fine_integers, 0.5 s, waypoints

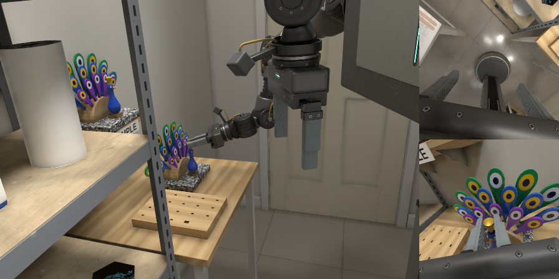R 477 -601 152, 96 -14 -26, -14 -99 1, 19. L 361 140 440, 0 0 -100, 0 -100 0, 110. Base. Camera 540 623 663, -10 -92 -38, -99 14 -8
47726,-60123,15233,24156,-1563,18480,1870,36066,13965,43976,31404,28,13,11000,0,0,0

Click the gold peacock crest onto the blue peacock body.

47658,-60215,15446,24266,-1561,18359,0,36158,13858,43974,31411,26,4,11000,-4,-7,-1
